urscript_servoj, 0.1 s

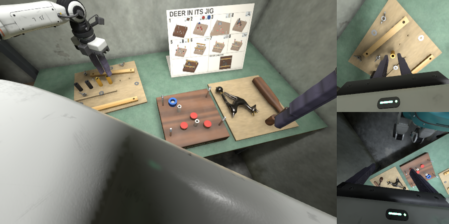R joints 125 50 -94 123 -59 97 -106, 323 -185 319, 0 0 -100, 0 100 0, 128. L joints 86 73 -97 80 -89 79 10, 452 516 84, 0 0 -100, 6 -100 0, 34. Torso joints 367. Base. Head 25 59. Camera 131 29 540, 46 22 -86, 42 -91 0
servoj([2.1846, 0.8733, -1.6460, 2.1514, -1.0232, 1.6843, -1.8462]) # right
rq_move(0) # right
servoj([1.4945, 1.2816, -1.6923, 1.4025, -1.5575, 1.3734, 0.1794]) # left
rq_move(187) # left
set_torso([0.367])
set_base([0.000, 0.000, 0.0000])
set_head([0.4359, 1.0337])

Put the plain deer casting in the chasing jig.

servoj([2.1773, 0.8651, -1.6566, 2.1426, -1.0358, 1.6749, -1.8174]) # right
servoj([1.4953, 1.2818, -1.6926, 1.4045, -1.5589, 1.3732, 0.1821]) # left
set_base([0.000, 0.000, 0.0001])
